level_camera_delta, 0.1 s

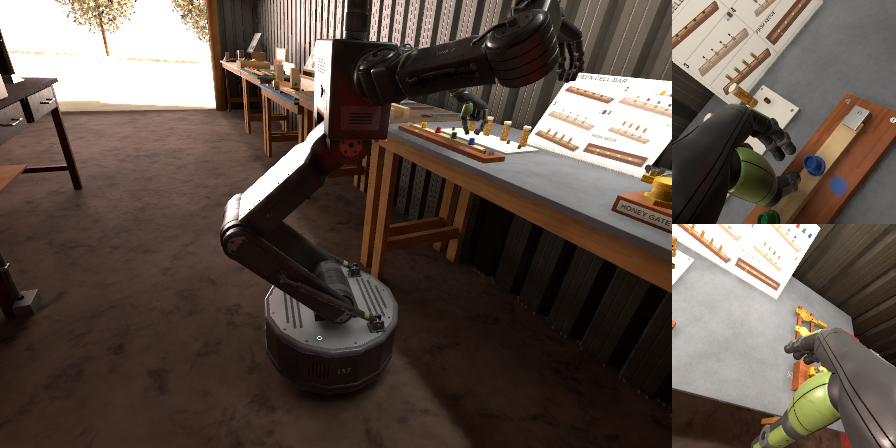R 484 38 889, 0 100 0, 98 0 20, 96, tips 15 -12 123, 21 106 124, 4 106 125, -13 107 122, -28 104 102. L 480 240 1223, 8 100 0, -100 8 -4, 18, tips 15 -31 124, 24 -64 125, 6 -64 125, -10 -41 66, -21 -39 59. Base. Camera 1132, 2 45 89, 100 -5 0

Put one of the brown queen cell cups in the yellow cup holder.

R500500501500500500500 L505497548500493501491t501492498i499504498m500504498r500500499l500500499 B500500500
